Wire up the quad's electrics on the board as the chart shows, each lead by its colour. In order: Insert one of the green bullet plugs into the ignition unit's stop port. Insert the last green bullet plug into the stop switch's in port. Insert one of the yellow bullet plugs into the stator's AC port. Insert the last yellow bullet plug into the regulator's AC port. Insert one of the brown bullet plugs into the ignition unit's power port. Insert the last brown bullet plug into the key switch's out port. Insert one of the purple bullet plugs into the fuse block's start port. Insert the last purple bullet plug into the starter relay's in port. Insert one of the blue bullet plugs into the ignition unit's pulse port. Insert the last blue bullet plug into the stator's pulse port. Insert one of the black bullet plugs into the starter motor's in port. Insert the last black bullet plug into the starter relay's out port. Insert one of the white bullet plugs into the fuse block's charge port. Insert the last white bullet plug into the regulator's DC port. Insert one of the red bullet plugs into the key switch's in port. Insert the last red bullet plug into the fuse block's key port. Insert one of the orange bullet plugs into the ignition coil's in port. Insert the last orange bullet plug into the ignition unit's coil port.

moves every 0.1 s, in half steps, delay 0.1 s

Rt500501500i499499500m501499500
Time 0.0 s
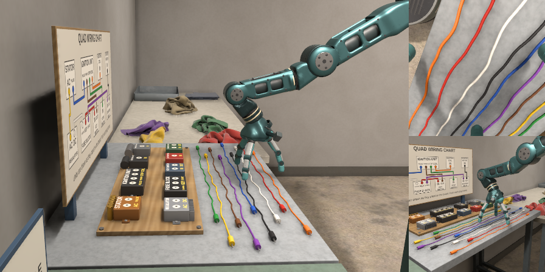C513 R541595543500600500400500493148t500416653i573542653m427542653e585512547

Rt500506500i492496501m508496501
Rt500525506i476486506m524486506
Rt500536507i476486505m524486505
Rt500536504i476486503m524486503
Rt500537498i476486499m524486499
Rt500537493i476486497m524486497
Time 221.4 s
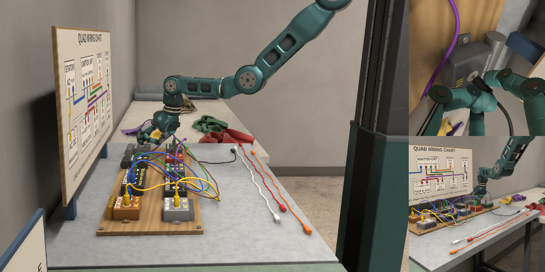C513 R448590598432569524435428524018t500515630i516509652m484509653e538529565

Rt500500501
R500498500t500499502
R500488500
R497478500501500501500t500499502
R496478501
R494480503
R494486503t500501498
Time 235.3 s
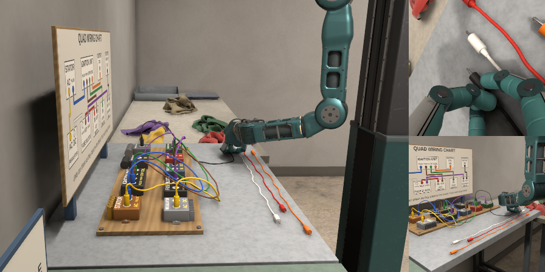C513 R527601618484571569516571431010t500514631i512507651m490506651e597550543

hold
R502476493499500501500
R500448486499500504500
R488424479494504517500
R476418476491510531500
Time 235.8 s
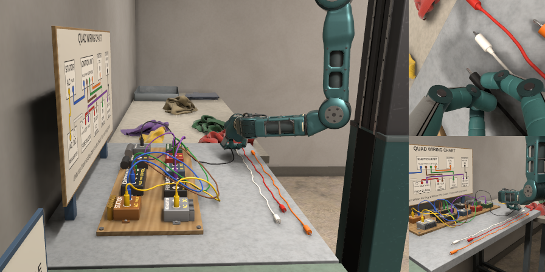C513 R527595616482571568515570430011t500515630i512507651m490506651e599550543

R464426480485514542500
R456444487481516546500
R446454491478518549500
R442458492474520548500
R439458492468520542500
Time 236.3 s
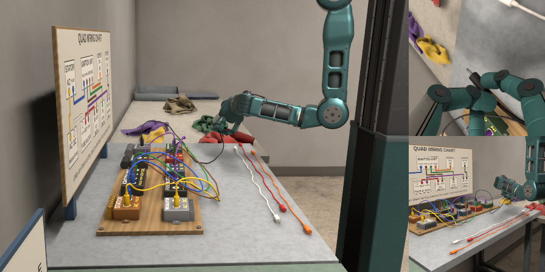C513 R515578612463570561478557421011t500515630i512507651m490506651e597550544

R438458491464520538500
R438458493458518535500
R439458495454516530500
R442460498452514525500
R445464501449514522500
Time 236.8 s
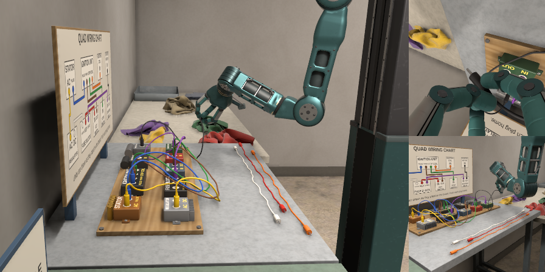C513 R499568609448575542452515413011t500515630i512507651m490506651e581550549

R449472502449512519500
R452478502446508516500
R458484502445506515500
R462488504443506513500
R467494504445504512500
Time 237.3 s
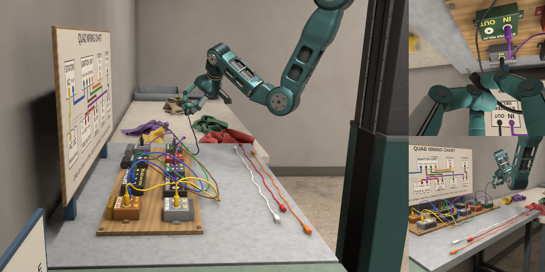C513 R486562609438578509446467423011t500515630i512507651m490506651e563544560

R472496502443504510500
R477500502443504510500
R479504501445502509500
R482526498446504505500
R484550498450504501500
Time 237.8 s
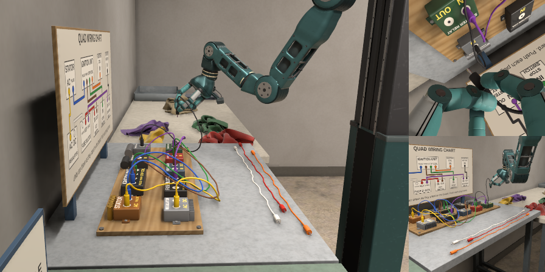C513 R479562608431568474448429451011t500515630i512507651m490506651e556537574

R489576497470504492500
R490586496492502489500
R494580494503500489500
R496560496506500492500
R500532497
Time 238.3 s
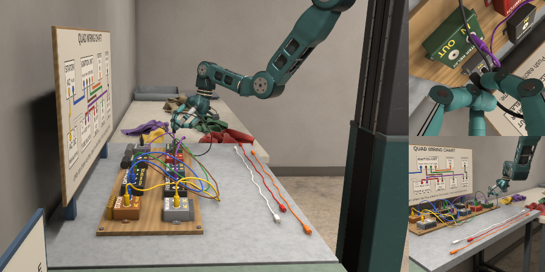C513 R477581607435567464443426465010t500515630i512507651m490506651e554534579

R500510500503502497500
R501500501
hold
hold
hold
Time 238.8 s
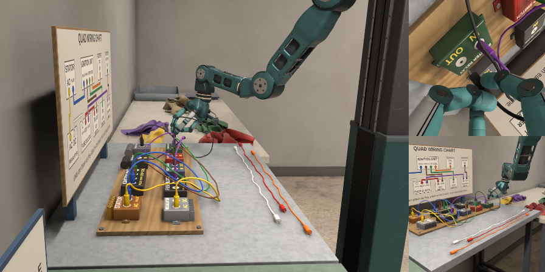C513 R477583607436569466441428465011t500515630i512507651m490506651e553535578

R500506500
R500512500
R500514500
R500512500
R500510500
R500510500
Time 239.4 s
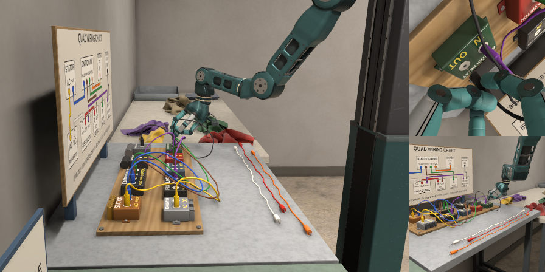C513 R476586607436569466441427465011t500515630i512507651m490506651e553535578

R500510500
R500510500
R500510500
R501512499
hold
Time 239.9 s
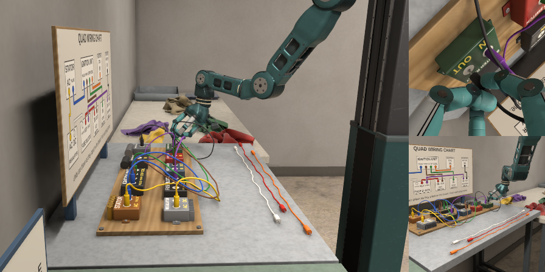C513 R476588607436569466441427464010t500515630i512507651m490506651e553534578

hold
hold
R499510499
R499512499
hold
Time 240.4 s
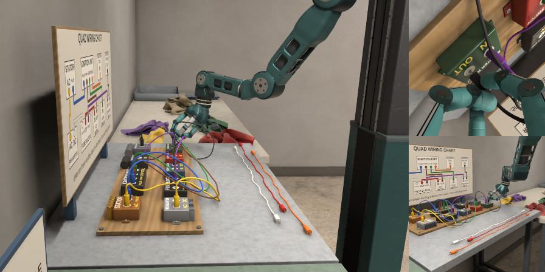C513 R476588607436568466441427464011t500515630i512507651m490506651e553535578

R501508499
hold
hold
Rt500500502i503502500m498501499
Ri507504499m490506499
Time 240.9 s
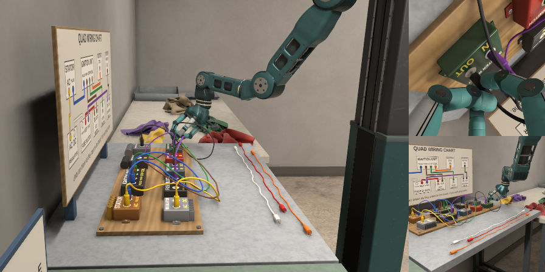C513 R476589607436568466442427464011t500515630i512507651m490506651e553534578

Rt500499502i509505499m490506498
Rt500499502m490506499
Rt500500498i500500501m499500501
Rt500498497i496498501m504498502
Rt500499497i495497501
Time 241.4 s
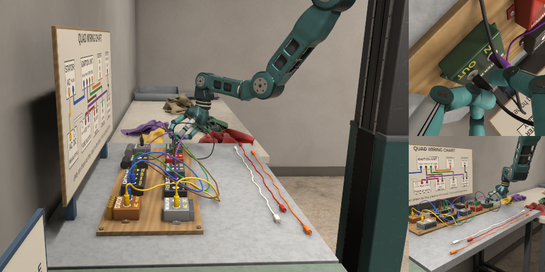C513 R476590607436569466441428465025t500514632i521512650m479512649e553535578

Rt500501497i497498501m504498501
Rt500502498i498499501m502499501
Rt500502500i499499501
hold
hold
R499488499t500500501
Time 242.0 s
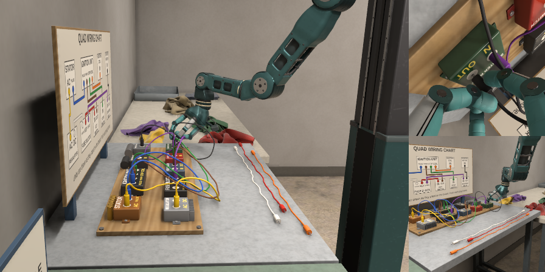C513 R476590607436569466441428465018t500515629i516509652m484509652e553535578

R499480499t500499501
R497478497497500500500t500499502
R496482496
R494486497497500500500t500500502
R496492499497498500500
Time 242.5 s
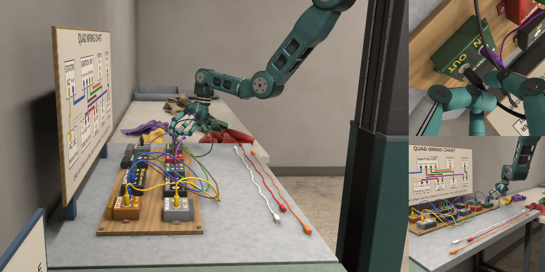C513 R476586607436568465441427465017t500514631i515509652m484509652e553534578

Rt500500501
Rt500500502
Rt500500501
Rt500501497
hold
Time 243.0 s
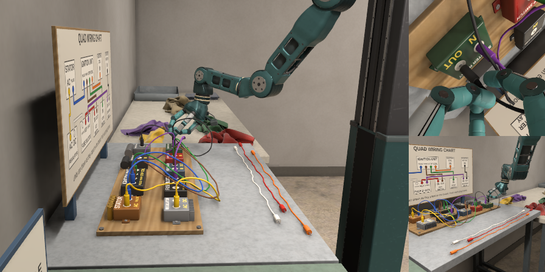C513 R475585607436568464441427466017t500514634i515509652m484509652e552534579

hold
Rt500500499
Rt500500499
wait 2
R497500497t500500501
R496502496
hold
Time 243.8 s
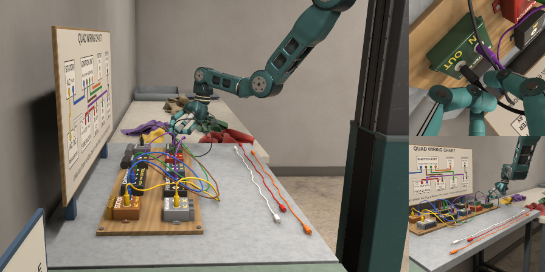C513 R475585607436568463441427466017t500515630i515509652m484509652e552534579

Rt500499501
Rt500499502
hold
Rt500499502
Rt500499503i493496501m507496501
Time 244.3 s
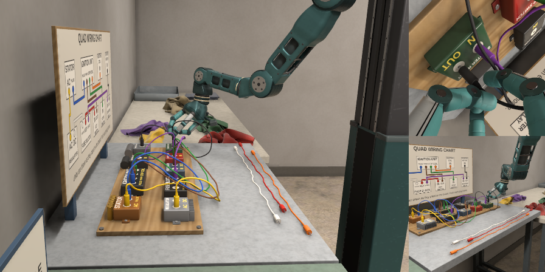C513 R475585606436568463441427466017t500515631i515509652m484509652e552534579

Rt500499501i483490492m517490492
Rt500500498m517490491
Ri486492490m513492491
Ri481489486m519489486
Ri481489486
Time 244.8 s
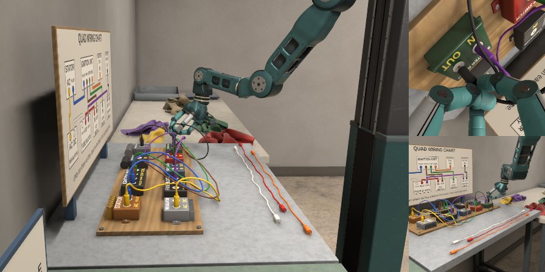C513 R475585606436568463441427466005t500514631i508505650m492505650e552534579

Ri481489486m519489486
hold
hold
hold
R499504501
